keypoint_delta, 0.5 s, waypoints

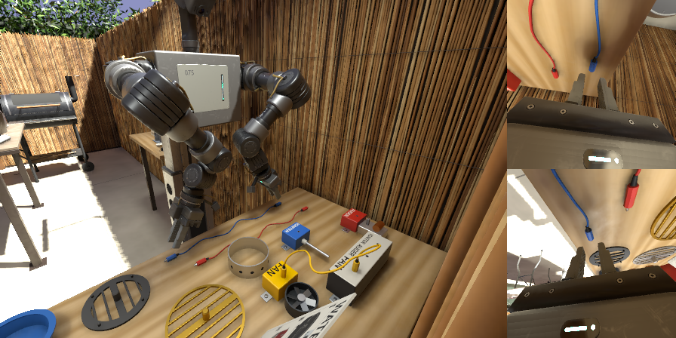R -236 463 538, -38 87 -33, 66 0 -75, 25. L 89 463 818, 40 87 29, -59 0 80, 25. Base. Camera 1346, 0 39 92, 100 0 0

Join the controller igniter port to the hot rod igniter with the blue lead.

R492545493500500501501500502 L510547506500500502500499503 B500500500
